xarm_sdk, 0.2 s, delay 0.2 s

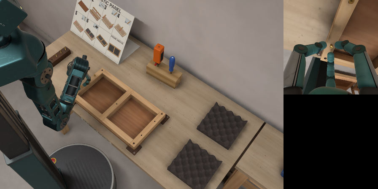R 253 196 73, 0 0 -100, 18 -98 0, 23, tips 0 -20 152, 17 10 153, -18 10 152. Base. Camera 101 -745 1351, 26 48 -84, 87 -48 0
arm.set_servo_cartesian([252.6, 195.6, 72.8, -179.8, 0.0, 10.2])
arm.set_gripper_position(135)
arm.move_thumb(0.0, -20.0, 152.0)
arm.move_index(17.1, 9.9, 152.5)
arm.move_middle(-17.6, 10.2, 152.3)
base.move(0.0, 0.0, 0.0)

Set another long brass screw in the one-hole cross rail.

arm.set_servo_cartesian([251.9, 267.0, 98.0, -165.4, -9.9, 9.0])
arm.move_thumb(0.0, -20.1, 152.0)
arm.move_index(17.5, 9.5, 152.5)
arm.move_middle(-17.5, 10.5, 152.3)
